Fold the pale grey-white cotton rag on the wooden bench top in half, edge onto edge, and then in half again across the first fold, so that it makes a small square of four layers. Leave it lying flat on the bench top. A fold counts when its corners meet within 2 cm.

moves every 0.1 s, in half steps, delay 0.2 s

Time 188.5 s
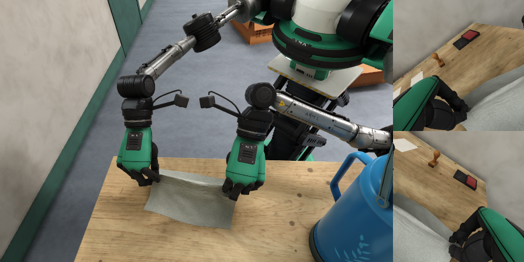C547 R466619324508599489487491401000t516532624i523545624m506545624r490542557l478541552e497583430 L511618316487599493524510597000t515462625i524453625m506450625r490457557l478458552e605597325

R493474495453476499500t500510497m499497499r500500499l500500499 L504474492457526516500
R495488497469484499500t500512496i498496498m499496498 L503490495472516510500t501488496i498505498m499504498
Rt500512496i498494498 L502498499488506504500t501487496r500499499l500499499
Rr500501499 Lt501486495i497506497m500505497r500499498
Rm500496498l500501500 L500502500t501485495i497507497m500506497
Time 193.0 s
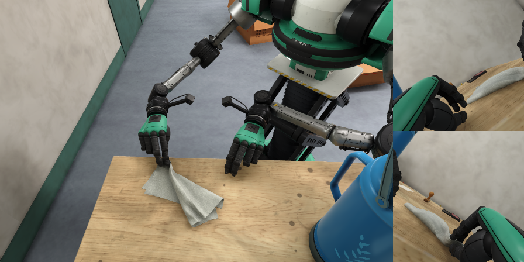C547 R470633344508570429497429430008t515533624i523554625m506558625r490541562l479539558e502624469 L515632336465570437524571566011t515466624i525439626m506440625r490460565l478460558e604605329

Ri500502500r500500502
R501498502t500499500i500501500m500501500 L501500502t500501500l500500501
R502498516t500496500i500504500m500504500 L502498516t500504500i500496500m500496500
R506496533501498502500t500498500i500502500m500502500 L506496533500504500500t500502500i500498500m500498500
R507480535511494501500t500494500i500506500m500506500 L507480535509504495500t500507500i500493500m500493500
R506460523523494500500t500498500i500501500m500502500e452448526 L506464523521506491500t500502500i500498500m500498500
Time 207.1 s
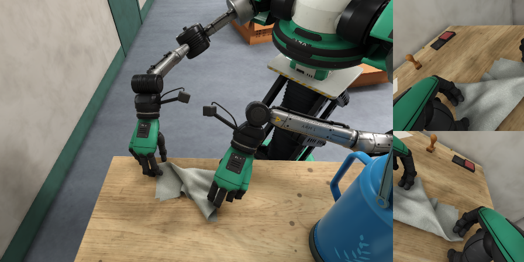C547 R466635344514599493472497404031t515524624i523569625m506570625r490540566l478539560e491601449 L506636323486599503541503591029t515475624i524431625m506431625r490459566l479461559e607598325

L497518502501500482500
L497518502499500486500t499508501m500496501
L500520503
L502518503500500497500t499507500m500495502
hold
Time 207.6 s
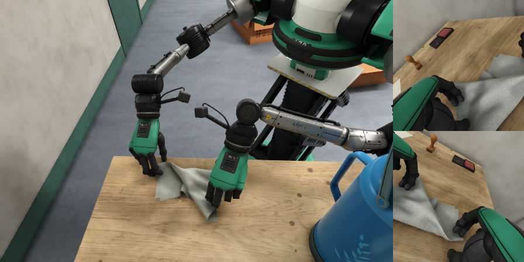C547 R466635344514599493472497404031t515524624i523569625m506570625r490540566l478539560e491601449 L505636323497600502541500591030t515477625i524431625m506432625r490459566l479461559e601597327

Lm500495502
L501518502t500506500
Rt500504500i500495500m500495500 Lt500496500i500504500m500503501
Lt501495500m500504500
Rt500504500i500495500m500495500 Li500504500m500504500
Rt500504500i500495500m500495500 Lt501494500i500505500m500504500
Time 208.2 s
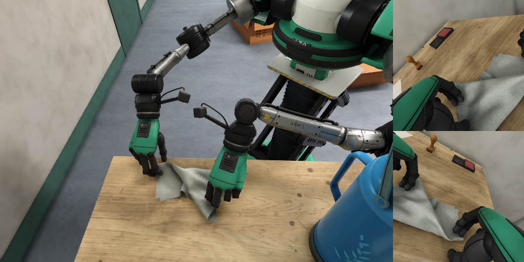C547 R466635344514599493472497404024t515527624i523566625m506567625r490540566l478539560e491601449 L506636323497600502541500591028t514477625i524434625m506433625r490459566l479461559e601597327

Rt500504500i500495500m500495500 Lt501494500m500504501
Ri500495500m500495500 L502518499t501494500i500505500m500504501
Rt500504500i500495500m500495500 Lt501498499i500505500m500504500
Rt500504500i500495500m500495500 Li500505500m500504500
Rt499504500i500495500m500495500 Li500505500m500504501
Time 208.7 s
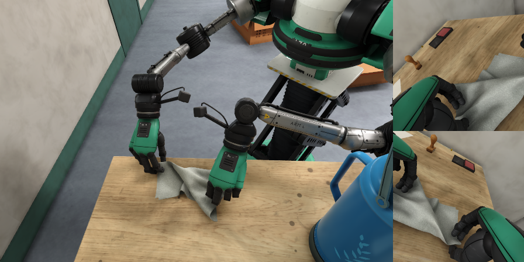C547 R467635344514599492472497404012t516532624i524559625m506559625r490540566l478539560e491601449 L506636323497600503541499591019t514474625i524440625m506440625r490459566l479461559e601597327

Rt499504500i500495500m500495500 Lt501499500i500505500m500504501
Rt500504500i500494500m500495500 Li500505500m500504501
Rt500504500i500494499m500495500 Li500506500m500504501
Rt500505500i500494499m500495500 Li500506499m500504500
Rt500506500m500494500 Li500506498m500504500
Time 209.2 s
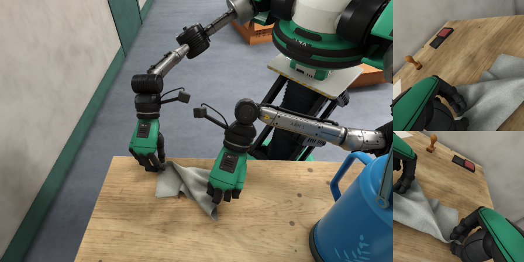C547 R466635344514599493472497404000t515537624i524552626m506553626r490540566l478539560e491601449 L505636323496600502541500591012t515474624i524447626m506447625r490459566l479461559e601597326

Rt500507500m500495499 Li500504499m500504501
Rt501507498i499497499 Lt501495500i499500500m500499500
Rt502515495i498494498m499492496r500500498l500500498 Lt501488498i498503499m500501499r500500498l500500498
Rt502522492i497491496m498489494r500500497l501500497 Lt502481495i497507497m499504497r500500497
Rt503524491i496490496m498488493r500500497 Lt502482495m499506497r500500497l501500497
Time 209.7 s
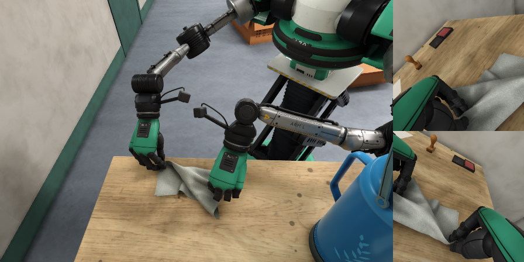C547 R466635344514599493472497404000t514537626i525549625m507550627r490540566l478539560e491601449 L506636323497600502541499591004t515472624i523453625m506452624r490459566l479461559e601597327

Rr500500497l501501497 Lr500500497
Rr500500497 Lr500500497l501499498
Rr500500497l501500498 Lt502485496i499506497m500505498r500500497l500500498
Rr500500497l500500498 Lr500500497l500500498
Rl500500498 Li498507497l500500498
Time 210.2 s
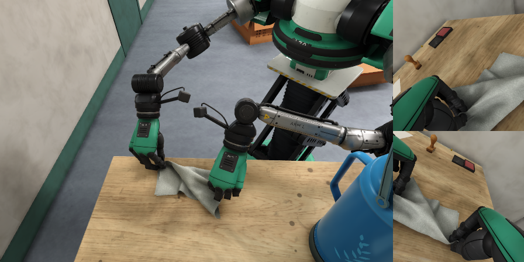C547 R467635344514599493472497404000t514538626i524548625m504549627r490540561l479540555e491601449 L506636323497600503541499591000t515467623i523454624m505454623r490460561l479460555e601597327

Rr500501497l500500498 Lm500506497r500499497l500499498
Rl500501498 Lt502485495l500499498
R499504498 Lt502484495m499507497
Rr499501499 Lt502483495r499499499l500499499
Rl500501499 Ll500499499
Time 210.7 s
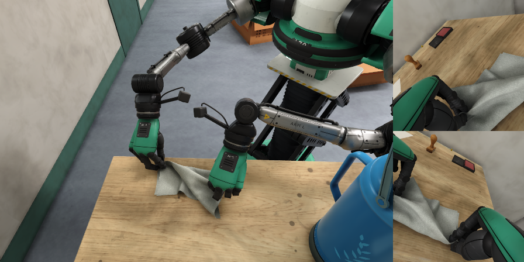C547 R467635344514599493472497404000t514538626i524548625m504549626r491541557l479540552e491601449 L506636323497600502541499591000t515467623i523455624m507454624r490459557l479459552e601597327

Rr499501499 Lr500499499
Rr500501499l500501499 Lr500499499
Rr500502499
Rt503523492 L502508499
R498498497t503522492m501489494 L500500497t502484495r500499500
R499488498i497491496 L500488497i498506497
R500476497t503520493i497492497m500491495 L502474499
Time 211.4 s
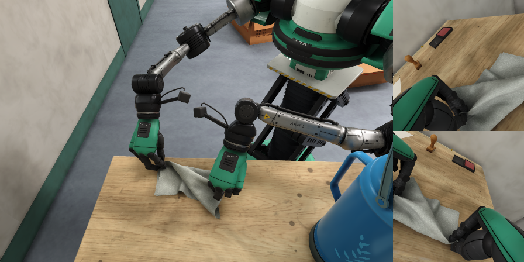C547 R466635344514599493472497404000t514538626i524548625m506549627r490543556l478542551e491601449 L506636323497600503541499591000t515466624i523454624m506455624r490457556l478458551e601597327

R501456502497498500500 L501454502498500501500
R501442502496496501500 L501440502497500502500e495474494
R501430502496496501500m498490495 L501430502494500502500e494470492
R500426497494494502500t502521493 L500428500492500503500e497470492
R499428493491492502500i497491496 L502428499491500505500e498474494
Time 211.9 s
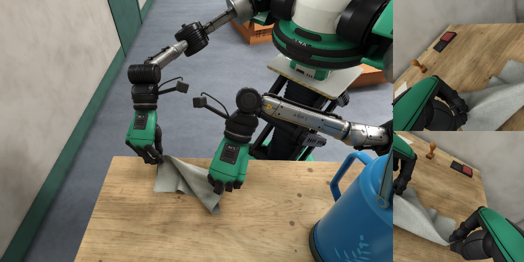C547 R466624343514599491474495404000t515538626i524548625m508549627r490543556l478542551e490597449 L506625323496600500541501591000t515466624i524454624m506455624r490457556l478458551e600592325

R500430484490490503500t502522492m497490494 L505430496491500507500e504474492
R502440470487486503500 L510438490487500510500
R501448456484482505500 L515448483483500511500
R498464443479480506500 L518462475480500513500
R500478436478480507500 L518478475480502513500
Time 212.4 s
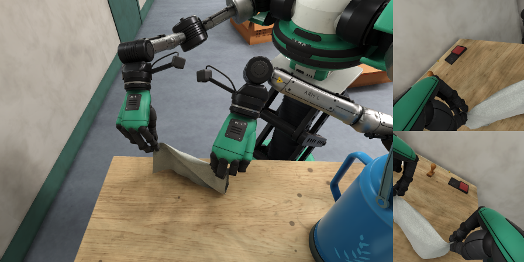C547 R466607336512597481486483402000t515537626i524548625m508549627r490543556l478542551e490591444 L507607320488599488540515590000t515466624i524454624m506455624r490457556l478458551e602587323

R501498440479482506500 L518498475480502513500
R500510449481482505500 L515510480482500512500
R497520464484486505500 L512518486485500510500
R498520478488490504500 L507518492489500506500m499506497
R500514490
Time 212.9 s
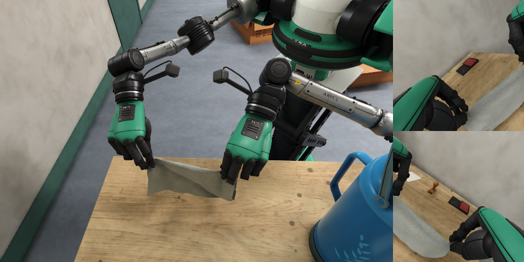C547 R466607323512594468501468405000t515537626i524548625m508549627r490543556l478542551e496588433 L511607314479594475538532587000t515466624i524454624m506455624r490457556l478458551e610588321

R500506497496498501500 L503506500498500501500
R500500500
hold
L500498500
hold
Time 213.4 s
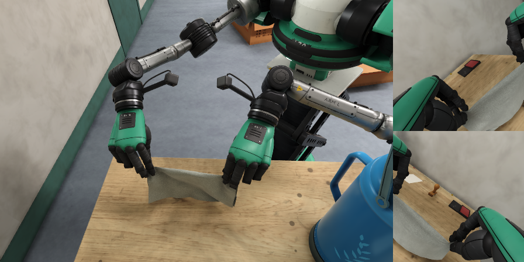C547 R466609322512593465504465407000t515537626i524548625m508549627r490543556l478542551e497589432 L511609314477593472538535586000t515465624i524454624m505455624r490457556l478458551e612589321

hold
R500496503 L500498500
R501496504
hold
hold
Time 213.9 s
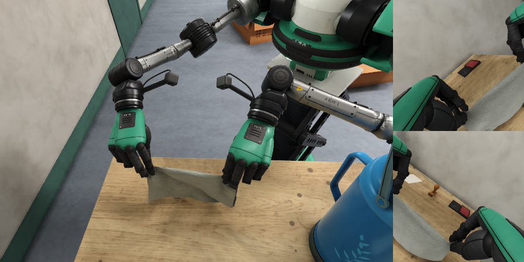C547 R466608322512593465504465407000t515537626i524548625m508549627r490543556l478542551e496589433 L511609314477593473538535586000t515465624i524454624m505455624r490457556l478458551e612589321

hold
hold
hold
R501512502478498497500 L504512505477502510500
R501524507456496496500 L506526511459502520500
R499534521453498496500e502592557 L507534522455502521500e515524503
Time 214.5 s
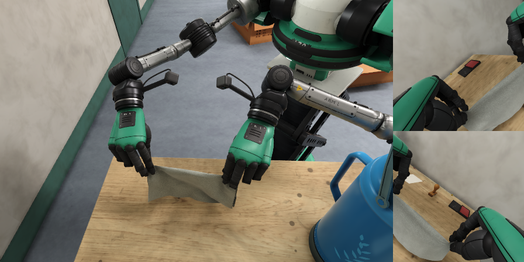C547 R466608322512591461504460408000t515537626i524548625m508549627r490543556l478542551e496592434 L511609314475592468537539584000t515465624i524454624m505455624r490457556l478458551e612589321

R501528530462500497500e505578557 L505528532464502516500
R505532545470502498500 L508532545472500512500
R509540557473504498500 L511540555477496510500
R511544562479504499500 L510546561483494508500
R510548561486504498500 L509548559488494504500
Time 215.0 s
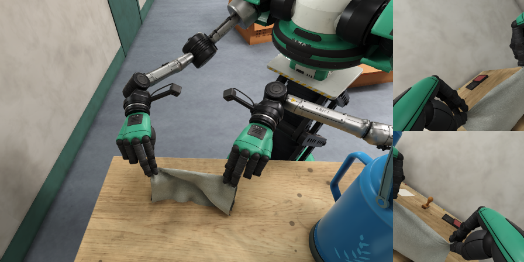C547 R467616328514576436503435424000t515537626i524548625m508549627r490543556l478542551e498613450 L512616320464575445531566569000t516465624i524454624m505455624r490457556l478458551e613596323

R510548554494506499500 L510550554494494502500
R509548544497508500500 L508548545498492501500e469528522
R509542534500508500500 L506542533500492500500
R507534525 L504534525499494498500
R504524517500502500500 L504526517
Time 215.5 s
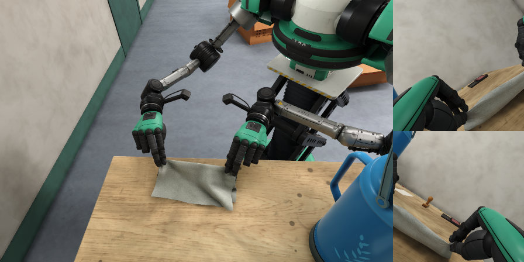C547 R470627341510570429499429430000t515537626i524548625m508549627r490543556l478542551e503625464 L515628333465570437525571565000t516465624i524454624m505455624r490457556l478458551e606604328

R502516512 L503518513500498500500
R502508506t502516494i499497498m498496496r500499502l500499501 Lt501490497i498502499m501500498r500501502l500501501
Rt501504497i501508502m499505498r500499504l501498505 Lt500497500i500493501m501491501r500504504l500501503
Rt501496498i501513501m500511499r500496507l501497506 Lt499502501i501486502m501485501r500502508l501503506
Rt501495499i501515501m499512500r500498507l501498507 Lt499504501i501487500m500486501r500501507l501502507
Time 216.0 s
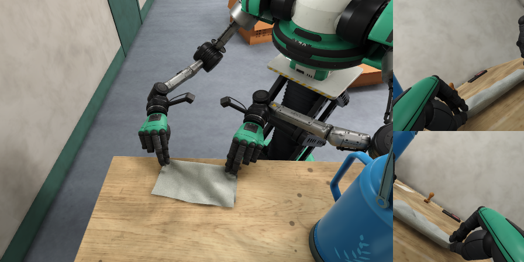C547 R470632344509570429498429430000t514537626i524548625m507549626r490543557l478541551e505627467 L515632337466569436523572566000t516464623i524452625m506454624r490458557l478459552e604607330

Rt500493500i500511498m499509500r500499505 Li499491500
Rt500497500i499504499m499503500r500501503 Lr500500502
Rr500500502 Li499499500r500500501
R501498504t500497500i500502500m500503500 L501500504t500503500i500498500m500498500r500500501
R503498520i500503500 L503498520500502500500t500504500i500496500m500497500
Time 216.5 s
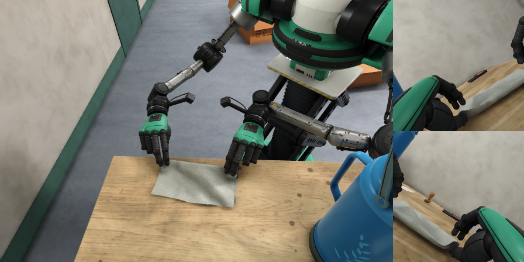C547 R470632344509570429498429430015t515532624i523562625m506562625r490540566l479539559e505627467 L515632336466569436523572566014t515467624i523438625m506438625r490460565l479461559e604607330

R505494535503496500500t500497500m500503500 L507494535503504498500t500503500i500498500m500498500
R506476533513494500500t500494500i500505500m500505500 L506478533513506494500t500506500i500494500m500494500
R505458519524496498500t500497500i500503500m500503500 L503460520524506491500t500503500i500498500m500497500e503484490
R504456505526514494500t500492500i500508500m500507500 L507452502525508490500t500507500i500493500m500493500e513474482
R506468495523530490500 L514454492524510491500t500506500i500494500m500494500
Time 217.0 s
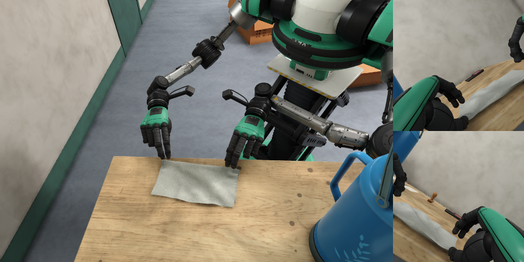C547 R471628350511575435500435424027t515526624i524568625m506568625r490540566l479539559e501624472 L516629343467575443528565570026t515474624i524433625m506432625r490460566l479461559e604607330

R517474486519544485500 L522456485521514491500
R523474477518552483500 L525452483523518490500
R525476470519560482500m500501500 L531452478525520490500
R525482464521566481500 L540452473530520489500
R528488462522570480500 L546458468530522486500
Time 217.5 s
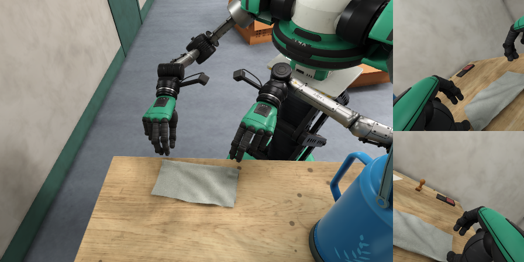C547 R475621346498586450459453422038t515520624i524574625m506573625r490540566l479539559e500622469 L522617339468589467544545578038t515479624i524427625m506426625r490460566l479461559e615600324

R532492459524572478500 L552462466530522486500e599448483
R533498458527572479500e523466382 L554472465530522486500
R533500458527570479500e509438386 L557478465531522488500
R529506459525572480500e519430385 L551488467530520489500
R529510459525570480500e537424383 L542492472522516493500
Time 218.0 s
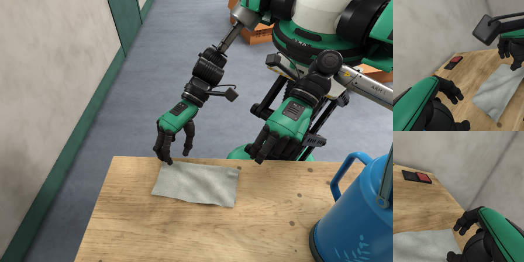C547 R482621338490595470417476450039t515520624i524574625m506573625r490540566l479539559e507618442 L534610332475597494561521576038t515479624i524427625m506426625r490460566l479461559e639588321

R531514462525566480500e541412391 L528498483513510494500
R527518466523562481500e542400402 L512498493508506497500
R520520474520558484500e551398413
R513522482517548486500e558406428 L500500500500500500500
R507520489514536489500e559420448
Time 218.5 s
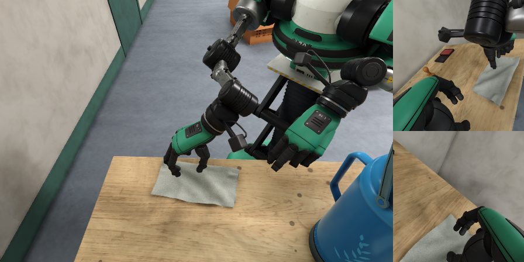C547 R488625329497600496400497506039t515520624i524574625m506573625r490540566l479539559e517596416 L540609329479598507568509573038t515479624i524427625m506426625r490460566l479461559e649583322

R502512499508522494500 L501500502
hold
hold
hold
hold
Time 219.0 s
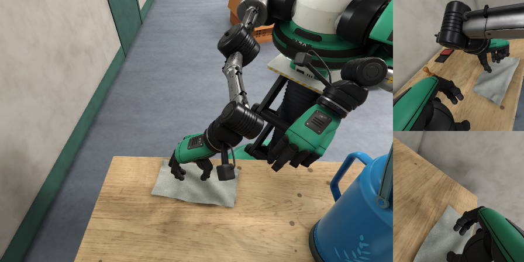C547 R489627329500600501402500519039t515520624i524574625m506573625r490540566l479539559e525585409 L541609329479598507568509573038t515479624i524427625m506426625r490460566l479461559e649583322

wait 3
L500500500
R500500500
hold
hold
L501500502
R499518506
R502546512
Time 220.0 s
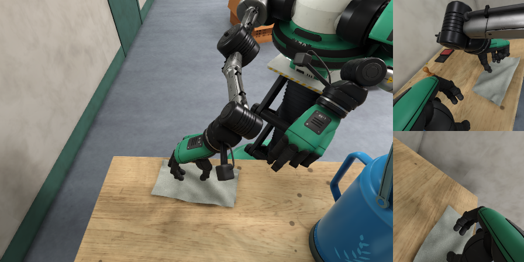C547 R489627329500600501402500519039t515520624i524574625m506573625r490540566l479539559e525586409 L541609329479598507568509573038t515479624i524427625m506426625r490460566l479461559e649583322

R501560514
R502550512
R499534506498500501500
R501526504t500501500
R500524503t500506500i500498500m500498500r500500499l500501499
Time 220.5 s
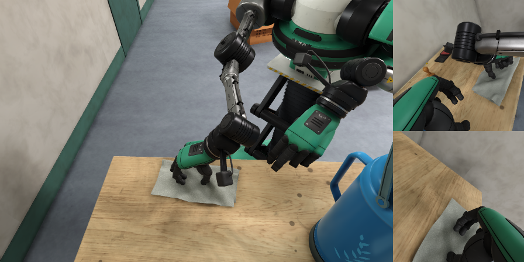C547 R489636331499600500402499519039t515520624i524574625m506573625r490540566l479539559e523593412 L541609329479598507568510573038t515479624i524427625m506426625r490460566l479461559e649583322

R498522501t500510499i500495500m500495500r500500497l500500498
R497520502t500514498i499493499m500493499l501500497
Rt501512498r500500497l501501497
Rt501505499r500500497l501501497
Rt500499501i500498501m500500501r500500497
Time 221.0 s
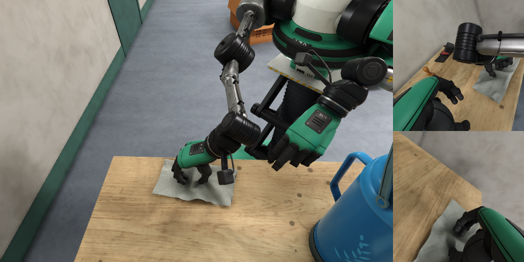C547 R489636331499600499402499519022t516532622i523569624m507567624r490540563l479539556e523593412 L541609329479598507568509573038t515479624i524427625m506426625r490460566l479461559e649583322

Rt500496501i500499501r500500497l500500498
R501518502502500496500t499495502i500500501r500501498l500501498
Rt500500501i500498500m500499500l500501500
Rt500506499i500495500m499496500r500502499l500501500
Rt501510497i499492499m499494499l500500499
Rt501510497i499492499m500494499r499501498l500501498
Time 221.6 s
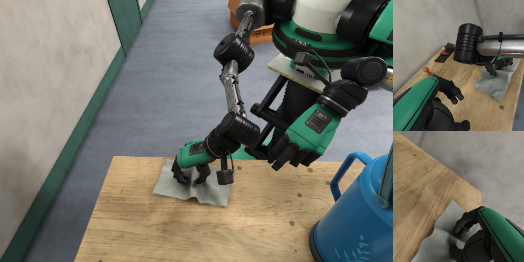C547 R489636331498600499402499519020t516532623i523568624m507566624r490541559l479541554e523593412 L541609329479598507568510573038t515479624i524427625m506426625r490460566l479461559e649583322

Rt500507498m500495499r499501498
Rt500504499i500496499
Rt500503500i500496500m500497500r500501498l500500499
hold
Rt500504499m500497500
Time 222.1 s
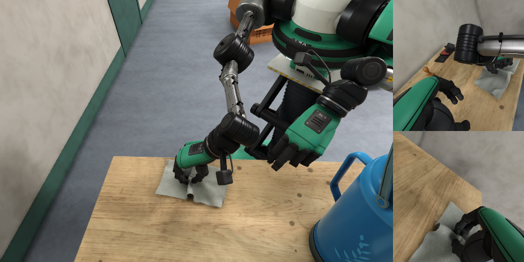C547 R489636331498600499402498519002t516542620i523560623m506559622r490543557l478542552e522594412 L541609329479598507568509573038t515479624i524427625m506426625r490460566l479461559e649583322

Rt500505499i500496500
R500500500502500499500m500497500
R503500500m500497499
R503494500500500497500t500506498i499495499m500496499
R503484500m500496499e490484500
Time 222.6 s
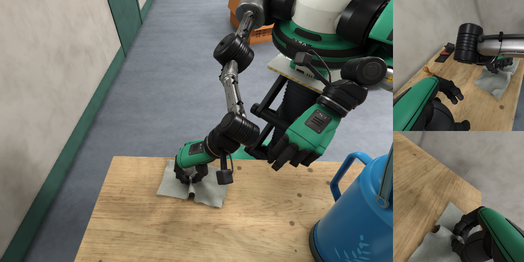C547 R489636331498600500402498519000t517543621i523558624m506557623r490543556l478542551e522594412 L541609329479598507568509573038t515479624i524427625m506426625r490460566l479461559e649583322

R500464500e486472498
R498442501t500507498i500495499e480458498
R500426500m500497499e483450498
R498418501m500496499e485442494
R499418496501490502500t500508497i499495498e484444502
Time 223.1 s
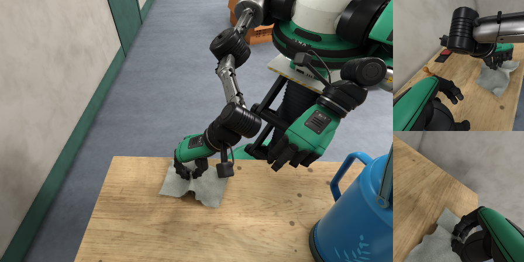C547 R489626331499600499402500519000t517542622i523557624m506556623r490543556l478542551e519586412 L541609329479598507568509573038t515479624i524427625m506426625r490460566l479461559e649583322

R499426493502474509500m499495498e472452510
R499438483498448517500t500509497e445458531
R497460477496420527500e418464558
R496482473492400532500i499494499e406484580
R496496473485390535500e404506597
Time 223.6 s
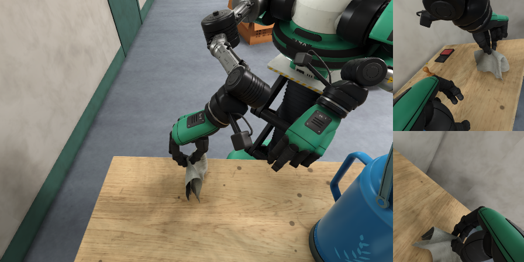C547 R488609327486599496404486478000t517543622i523557624m506555624r490543556l478542551e508575418 L541609329479598507568509573038t515479624i524427625m506426625r490460566l479461559e649583322

R497502474477390532500e413524605
R495508478470396529500t500509497i499493498e427534607
R498506484472422520500m500495498e451530583
R499506493483458511500t500510496
hold
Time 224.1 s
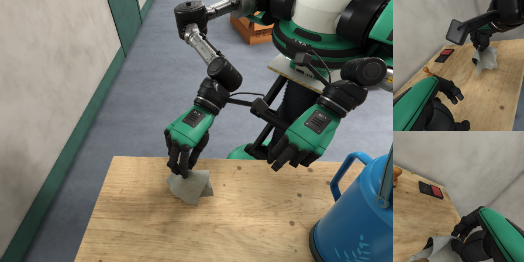C547 R486610321479591465450459424000t517542623i523556625m506554623r490543556l478542551e490578440 L541609329479598507568509573038t515479624i524427625m506426625r490460566l479461559e649583322

hold
hold
R498498501499500498500
hold
hold
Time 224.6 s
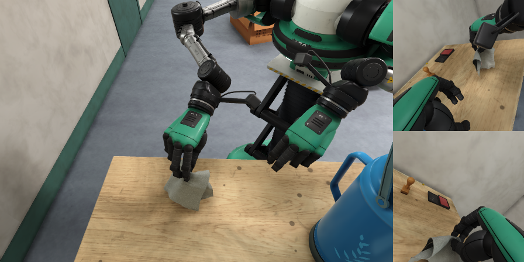C547 R487610320480590461456456422000t517542623i523556625m506554624r490543556l478542551e489579442 L541609329479598507568509573038t515479624i524427625m506426625r490460566l479461559e649583322

hold
hold
hold
hold
hold
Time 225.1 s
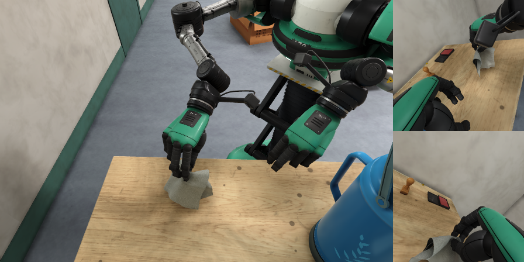C547 R487610320481590460456456422000t517542623i523556625m506554624r490543556l478542551e488580442 L541609329479598507568509573038t515479624i524427625m506426625r490460566l479461559e649583322

hold
hold
R500512503483500511500
R502524509468502521500
R512538524465502520500
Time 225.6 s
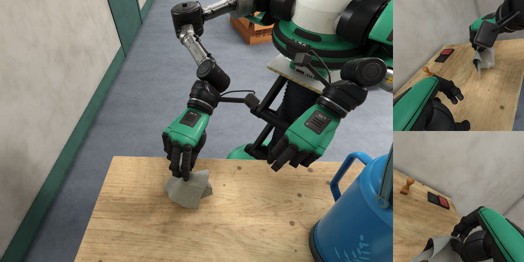C547 R486611320477586455458449425000t517542623i523557625m506554624r490543556l478542551e488581443 L541609329479598507568509573038t515479624i524427625m506426625r490460566l479461559e649583322

R520538535470500517500i499493497
R527548547474500513500
R530554550480500511500e503558549
R529556549488500507500e504544543
R524554543e505532535
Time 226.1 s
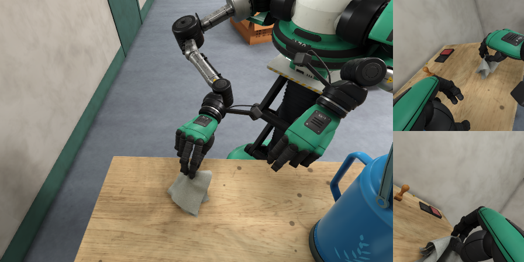C547 R491620328467571438464430438000t517543623i523557625m506554624r490543556l478542551e488598454 L541609329479598507568509573038t515479624i524427625m506426625r490460566l479461559e649583322

R519550533e506526526
R516542526e505520519
R509528518
R508518514
R503508508
